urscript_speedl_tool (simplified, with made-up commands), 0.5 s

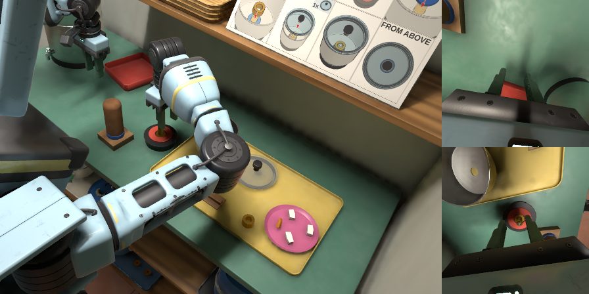R -68 671 756, 2 100 3, -58 3 -81, 40. L -306 657 938, 0 100 0, -77 0 64, 40. Base. Camera 1505, 8 71 70, 99 -12 0

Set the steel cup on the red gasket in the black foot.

right: speedl(in_tool([0.183, -0.037, -0.063, 0.16, 0.02, 0.00]), a=5)
right: rq_move(180)
left: speedl(in_tool([0.000, 0.000, 0.000, 0.00, 0.00, 0.00]), a=5)
left: rq_move(163)
set_base([0.000, 0.000, 0.000])
